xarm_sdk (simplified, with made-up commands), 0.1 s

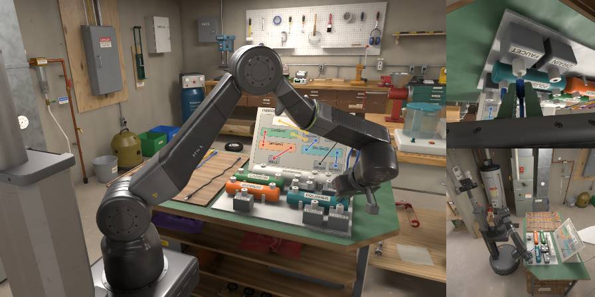R 460 -467 990, 57 33 -75, -51 86 -1, 11. Base. Camera -433 -467 1445, 86 37 -33, 39 -92 -2
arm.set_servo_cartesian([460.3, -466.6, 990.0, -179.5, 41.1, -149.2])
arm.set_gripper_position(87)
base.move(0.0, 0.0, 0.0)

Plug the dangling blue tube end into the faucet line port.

arm.set_servo_cartesian([459.8, -467.0, 987.9, -179.6, 41.0, -149.3])
arm.set_gripper_position(0)
base.move(0.0, -0.1, 0.0)
